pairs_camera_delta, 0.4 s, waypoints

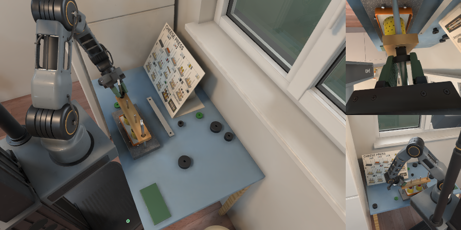R -234 -102 1044, 47 83 29, 72 -55 43, 27. Base. Camera 965, 3 -59 -81

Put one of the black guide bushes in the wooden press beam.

position x=-1 y=+5 z=+6 rotation rx=+0.4 ry=+0.2 rz=-0.2 grip=-26 | base forward=+0 left=+0 turn_left=-0.1
